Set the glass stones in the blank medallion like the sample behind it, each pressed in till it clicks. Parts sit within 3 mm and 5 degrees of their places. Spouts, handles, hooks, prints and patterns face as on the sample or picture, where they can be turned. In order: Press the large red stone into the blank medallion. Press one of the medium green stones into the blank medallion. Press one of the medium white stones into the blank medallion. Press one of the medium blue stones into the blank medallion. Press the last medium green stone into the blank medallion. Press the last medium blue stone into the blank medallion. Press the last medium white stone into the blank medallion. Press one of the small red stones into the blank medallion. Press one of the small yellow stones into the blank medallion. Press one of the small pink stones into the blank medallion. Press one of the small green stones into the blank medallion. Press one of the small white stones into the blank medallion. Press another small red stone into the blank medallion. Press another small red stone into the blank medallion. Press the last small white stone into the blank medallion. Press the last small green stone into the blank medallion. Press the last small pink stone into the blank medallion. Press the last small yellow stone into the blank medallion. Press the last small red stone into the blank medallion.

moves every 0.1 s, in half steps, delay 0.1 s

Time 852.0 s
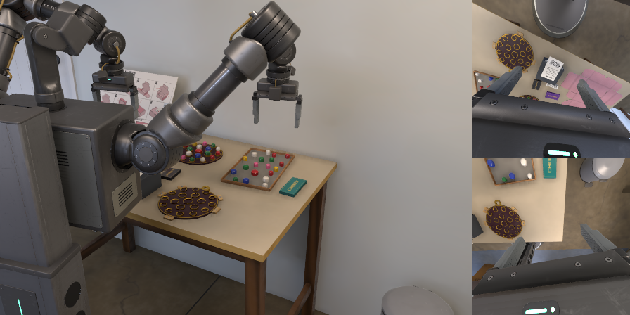C525 R528619564500600500596500473110e518542501 L409617572500600500404500527110e345533584

hold
R500498500 L500498500
R500490500e500492500 L500492500e500492500
R499482498e500482500 L500482500e500482500
R499474498e500472500 L499474498e501472502
R500466500e501466502 L499466498e501466502
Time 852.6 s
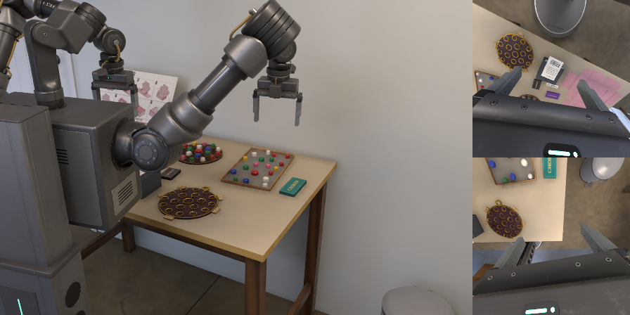C525 R528617564500600500596500473110e518540501 L409614572500600500404500527110e345531583

R500458500e500460500 L500458500e500460500
R500452500e497456500 L498452501e498456497
R500448500e494454499 L498448501e496454495
R498454501e497456500 L500454500e498456497
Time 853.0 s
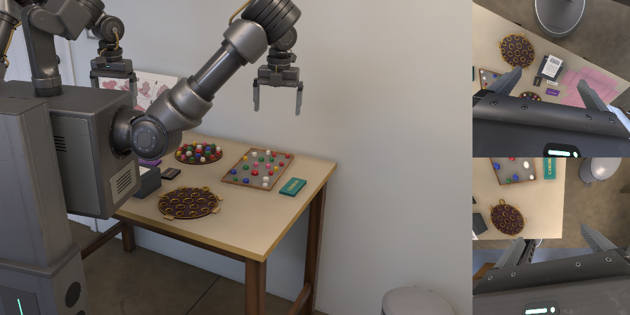C525 R528608564500600500596500473110e517531501 L409605572500600500404500527110e345523583

R497460500e500460500 L499460498e500460500
R500462500e500460500 L500462500e500460500
R500458500e500460500 L500458500e500460500
R500460500e500460500 L500460500e501460502
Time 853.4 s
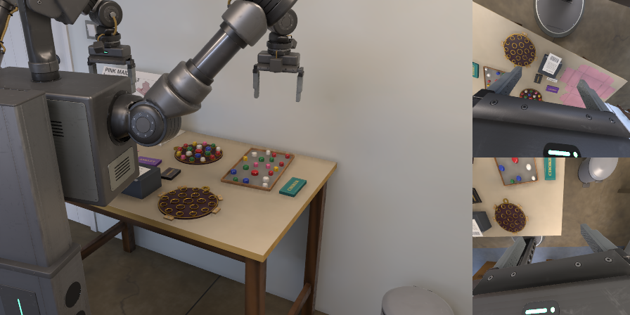C525 R528599564500600500596500473110e517522501 L409596572500600500404500527110e345514583

R500460500e500460500 L500460500e500460500
R500460500e500460500 L500460500e500460500
R500462500e503462500 L500462500e501460502
R500460500e502460499 L499460498e500460500
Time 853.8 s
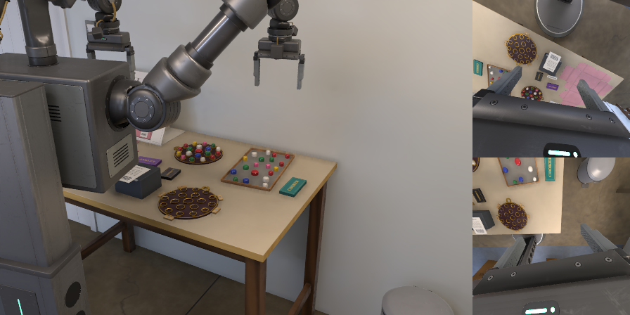C525 R528590564500600500596500473110e517513501 L409587572500600500404500527110e345505583

R500460500e500460500 L500460500e500460500
R499458498e498458501 L500458500e499460498
R497458500e500460500 L498460501e500460500
R498462501e502462499 L497462500e501460502
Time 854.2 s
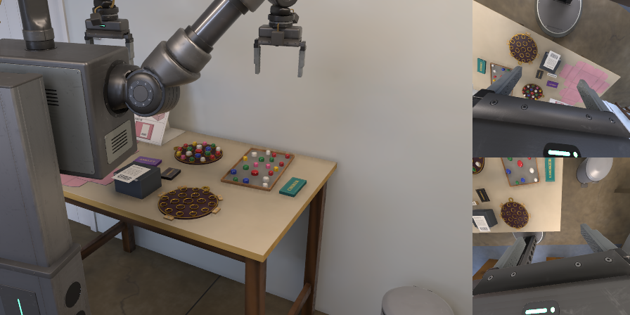C525 R528581564500600500596500473110e517504501 L409578572500600500404500527110e345496583

R500460500e500460500 L499460498e500460500
R500460500e500460500 L500460500e500460500
R500460500e500460500 L500460500e500460500
R500460500e500460500 L500460500e501460502
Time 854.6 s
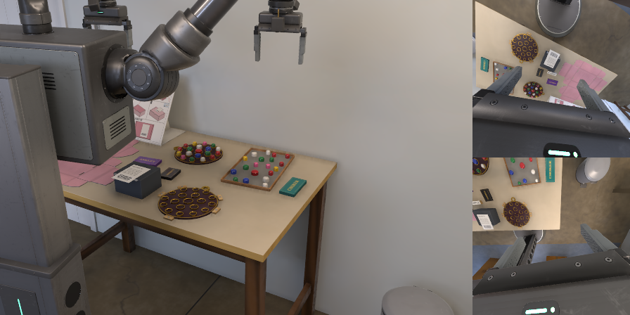C525 R528572564500600500596500473110e517496501 L409569572500600500404500527110e345487583

R500460500e500460500 L500462500e501460502
R500460500e500460500 L500460500e500458500
R500460500e500460500 L500460500e500460500
R499458498e500460500 L500458500e500460500
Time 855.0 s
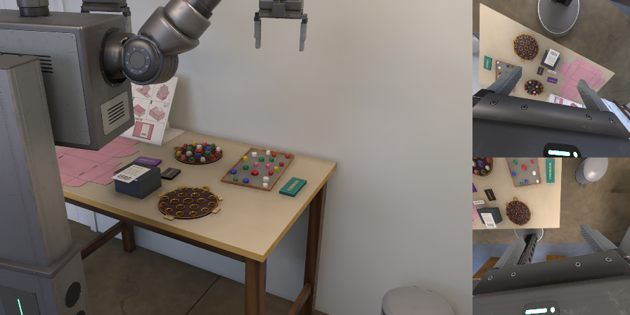C525 R528563564500600500596500473110e517487501 L409560572500600500404500527110e345478583

R499460498e500460500 L499460498e500460500
R500460500e500460500 L499460498e500460500
R500464500e503462500 L498462501e501462502
R498470501e506464501 L498470501e502464506
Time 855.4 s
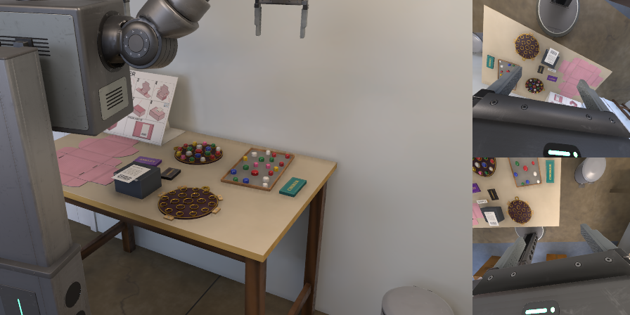C525 R528554564500600500596500473110e517478501 L409552572500600500404500527110e345469583

R498480501e506474501 L500480500e502474506
R500488500e503486500 L500488500e501486502
L500496500
hold
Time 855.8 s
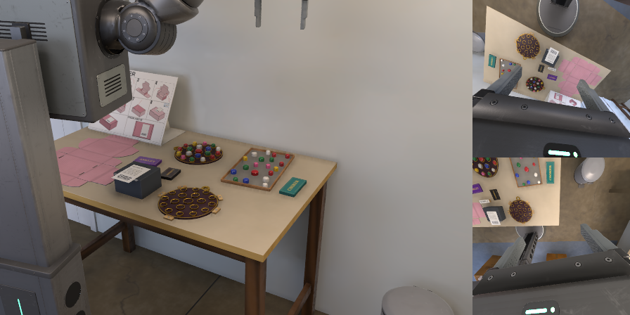C525 R528550564500600500596500473110e518472501 L409547572500600500404500527110e345463584

hold
hold
B502500497
B511500484
B524499466
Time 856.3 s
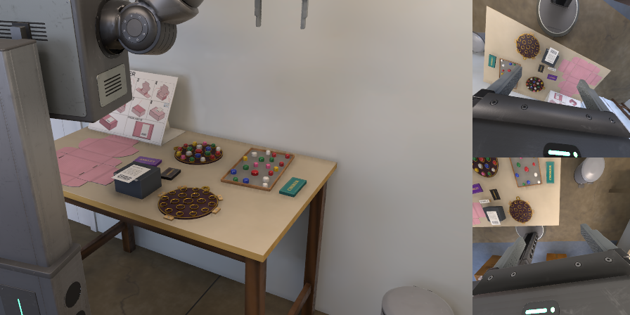C525 R528549563500600500596500473110e518472501 L409547572500600500404500527110e346463584

R505502503 B534499452
B536498450
B531499456
B520499473
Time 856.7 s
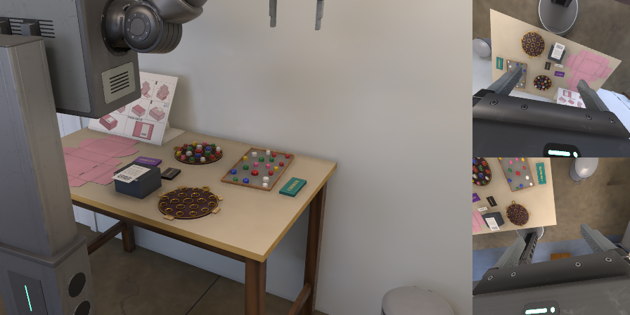C525 R539549557500600500592500461110e522472496 L422547581500600500408500539110e361463600

R493494491 B506500491
R483490488 B500500494
B499500488
R493494498 B501500479
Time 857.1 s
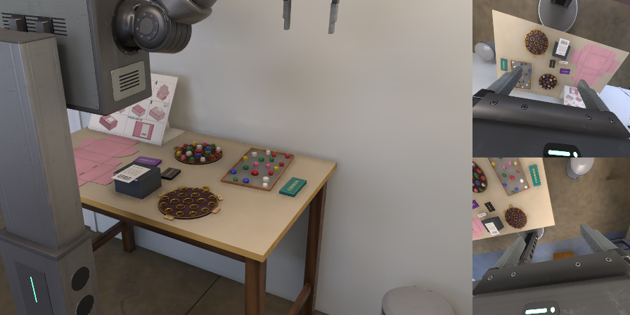C525 R545550554500600500590500456110e523472494 L429547583499600500410499544110e368463606

R508504504 B502500472
B503500465
B503500457
L501498494 B504500452
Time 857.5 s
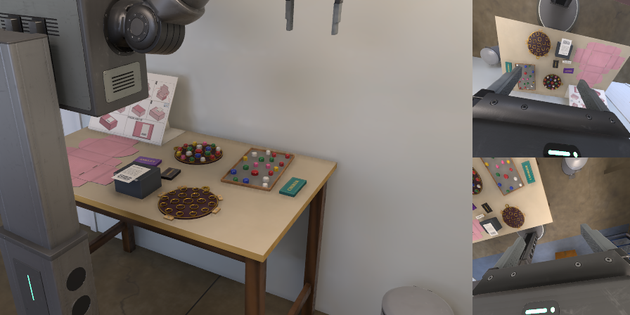C525 R547550542500600500586500449110e521472483 L434547581500600500414500551110e376463608

B504500446
R493494495 B504500440
B504500435
B505500431
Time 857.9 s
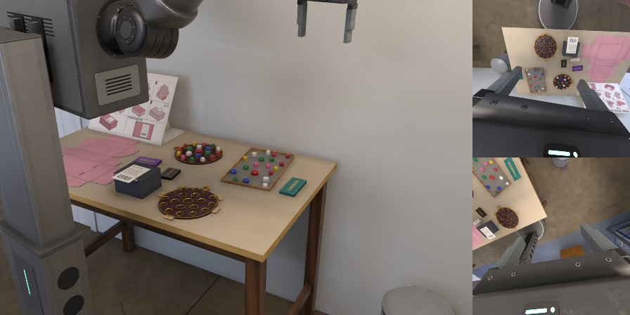C525 R550549516500600500576500435110e515472464 L445546574500600500424500565110e393463611

B506499427
R500502497 B506499423
B506499422
B506499420
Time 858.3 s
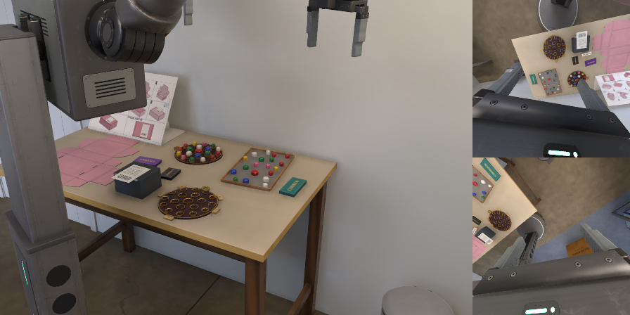C525 R549550483500600500560500420110e502472439 L460547563500600500440500580110e416463610

B506499418
R498498501 B505499417
L500500500 B506499417
B506499418
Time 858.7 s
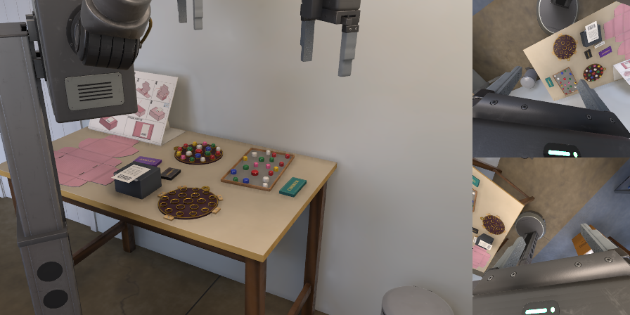C525 R537549447500600500539500408110e482472416 L470547546500600500461500592110e440463603

B506499419
B505499421
B505499424
B505499428
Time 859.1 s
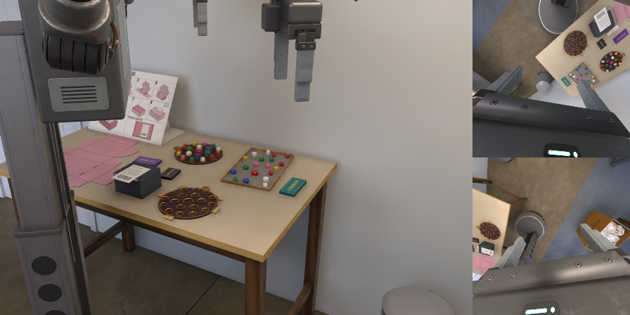C525 R518550415500600500515500401110e457472399 L478547527500600500485500599110e462463590

B505499432
B505499436
B504499441
R501500502 B504499447
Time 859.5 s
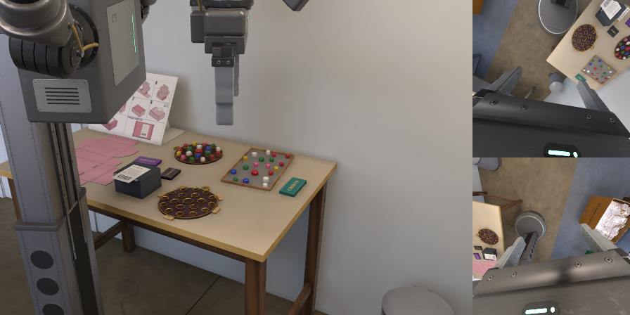C525 R495549392500600500493500400110e432472389 L480547510500600500507500600110e478463575

L500500503 B503499453
B503499459
R501498504 B502499465
R502498503 B502499472
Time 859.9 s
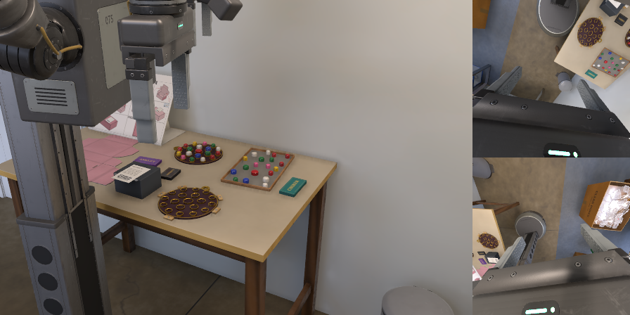C525 R477550379500600500478500402110e414472386 L479547499500600500522500598110e487463563

B501499479
B500499487
R502500503 L500500503 B500499494
hold
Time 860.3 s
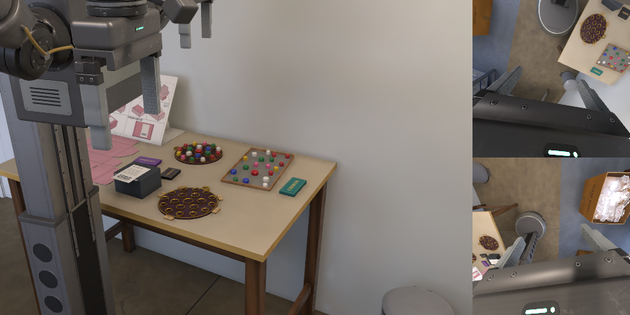C525 R469549374500600500472500404110e406472385 L478547494500600500528500596110e491463557

hold
hold
hold
hold
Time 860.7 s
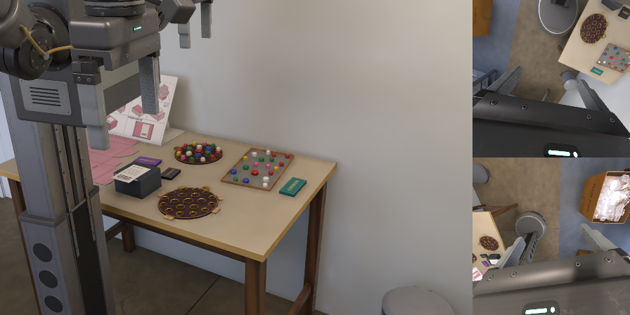C525 R469549375500600500472500404110e406472385 L478547494500600500528500596110e491463557

L511514511500488500460 B500500500
L527530525500476500460
L540544538500468500460
L549554546500464500460
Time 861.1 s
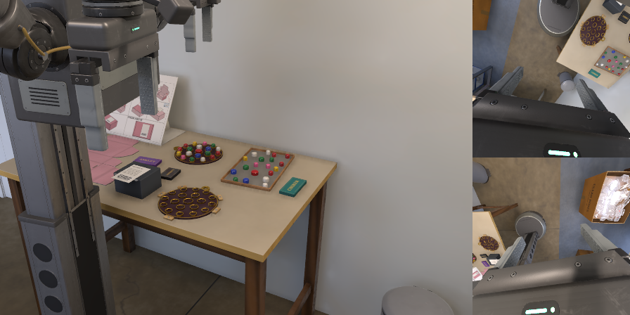C525 R468549374500600500472500404110e406472385 L481550496500600500520500598097e494465559

L552562553500462500460
L553566558500462500466
L549570559500462500500
L544572559500462500500
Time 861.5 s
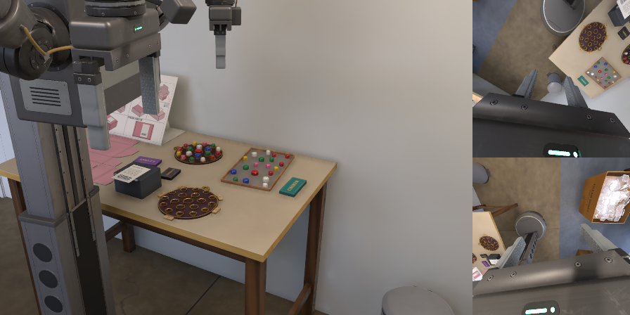C525 R469549375500600500472500404110e406472385 L492563507500600500491500600046e505474566

L541574562499462498500e540544545
L539574563499462498500
L533576565500462500500
L528576565500462500500
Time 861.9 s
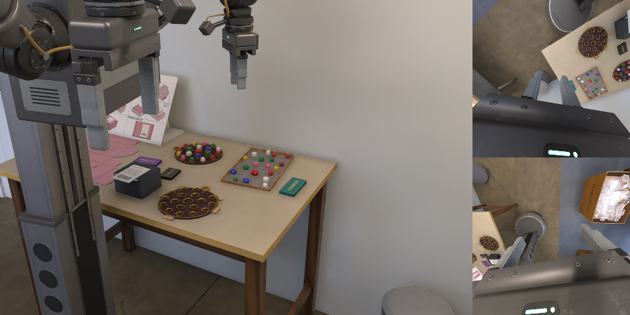C525 R469549375500600500472500404110e406472385 L501579520500600500463500593036e515484576

L523576565502462499500
L519578566502462499500e527556545
L513578566500462500500e524558550
L509578567500462500500e521564550
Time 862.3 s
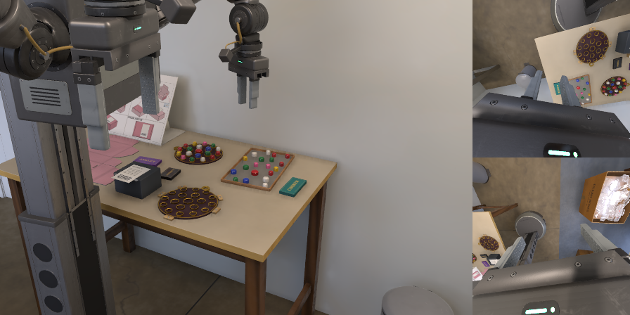C525 R469549375500600500472500404110e406472385 L507597535500600500438500579036e523497586

L503578569500464500500e517566550
L498578568500464500500
L492578567502462499500
L488576568502462499500
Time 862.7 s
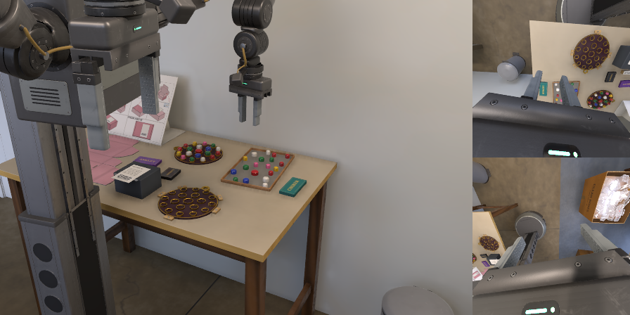C525 R469549375500600500472500404110e406472385 L508614549499600500418500558036e527512598

L484576566499462498500e495590568
L476576567500462500500e488592573
L471574566500462500500e478592573
L469574568500462500500e465590578
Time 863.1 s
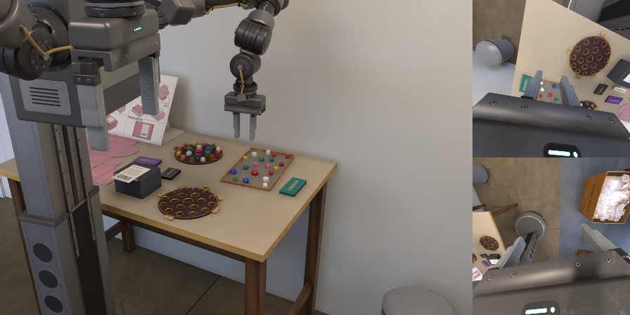C525 R469549375500600500472500404110e406472385 L504631564500600500405500532036e526531612

Re501502502 L465574566500462500500e458584576
L460570562502464499500e450580575
L457570562500464497500
L454570561500462500500
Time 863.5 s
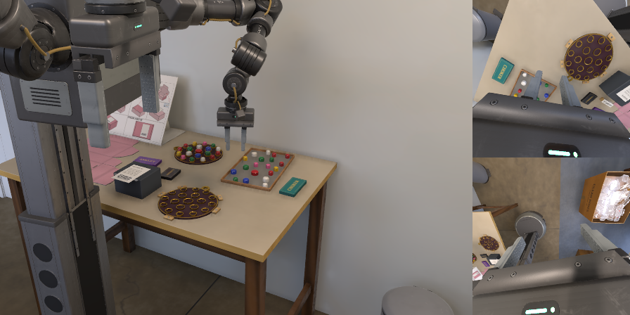C525 R469549375500600500472500404110e406472386 L497647578500600500400500504036e517550629

L460558552500462500500
L464546541500464500500
L477528526499476498500e459522535
L488514514499488498500e469516525
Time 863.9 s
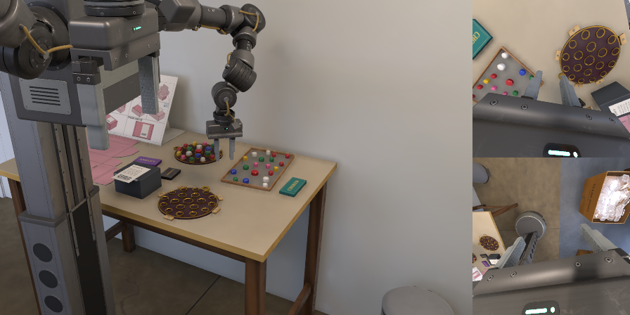C525 R469549375500600500472500404110e406472385 L487661590500600500403500475036e505559641

L494504505500494500500
hold
hold
L502500499
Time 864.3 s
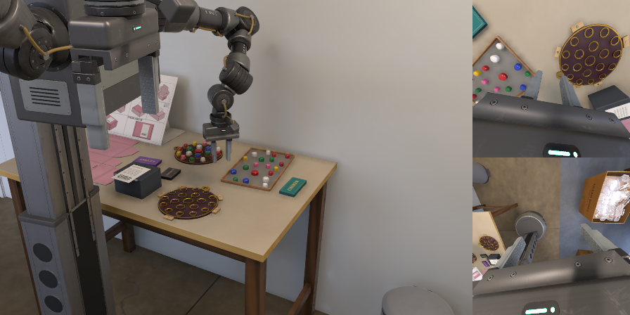C525 R469549375500600500472500404110e406472385 L486662592500600500405500469036e501561645

hold
hold
hold
L510508513
L522518528
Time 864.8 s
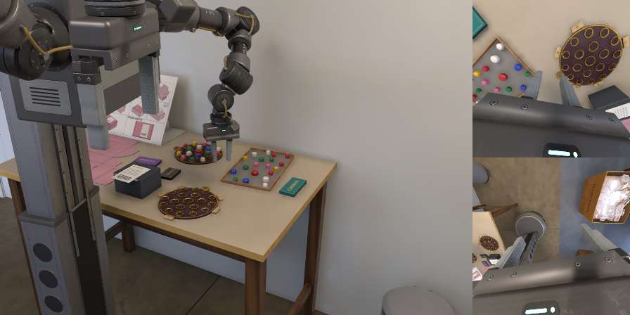C525 R469549375500600500472500404110e406472385 L486662592500600500405500469036e501561644

L535526544
L542530553
L549532563
L552534566
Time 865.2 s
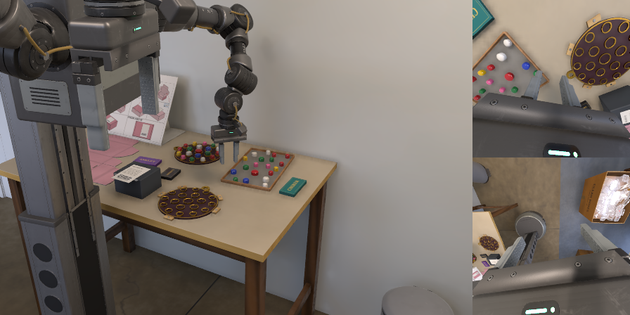C525 R469549375500600500472500404110e406472385 L493668600500600500405500469036e495559650

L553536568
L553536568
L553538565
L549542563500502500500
